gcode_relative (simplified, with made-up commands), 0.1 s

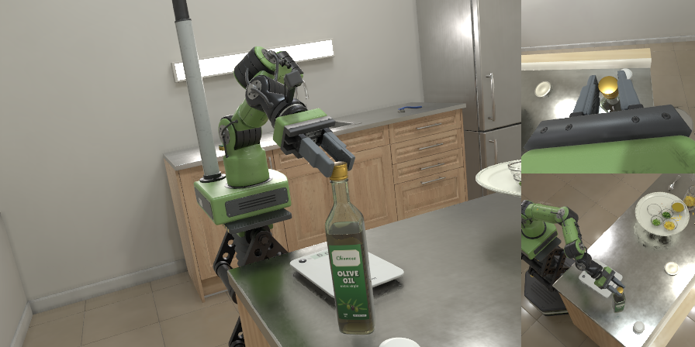R -8 -671 295, 16 -84 -52, -98 -18 0, 32. Camera -332 -1328 460, 28 94 -22, 94 -31 -16

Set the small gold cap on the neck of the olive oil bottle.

G91 G1 X0.1 Y0.4 Z-0.5 A-0.1 B0.1 C-3.7 S0.0
